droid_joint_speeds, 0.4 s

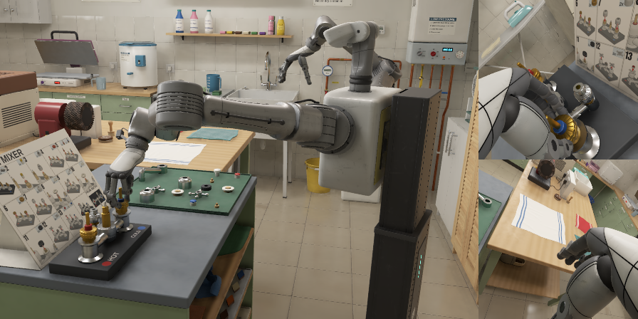R joints 26 98 16 111 -84 93 -150, 446 -401 1237, 0 0 -100, 100 0 0, 104, tips 9 -10 133, 25 112 135, 7 113 135, -11 113 131. L joints 85 82 -95 117 76 -101 151, 559 485 979, 0 0 -100, 15 -99 0, 31, tips 15 -26 134, 27 -73 135, 7 -73 135, -12 -47 60. Torso joints 697. Base. Camera -352 1361 1464, 49 -82 -28, -86 -52 2

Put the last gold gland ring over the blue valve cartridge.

[0.01, 0.01, -0.02, 0.00, 0.00, -0.01, 0.00, 0.00, 0.000, 0.000, 0.000, 0.000, 0.000, 0.000, 0.000, 0.000, 0.000, 0.000, 0.000, 0.000, -0.24, 0.50, -0.03, 0.42, -0.98, 1.01, -1.51, 0.85, 0.000, 0.000, 0.000, 0.000, 0.000, 0.000, 0.000, 0.000, 0.000, 0.000, 0.000, 0.000, 0.000, 0.000, 0.000, 0.000]
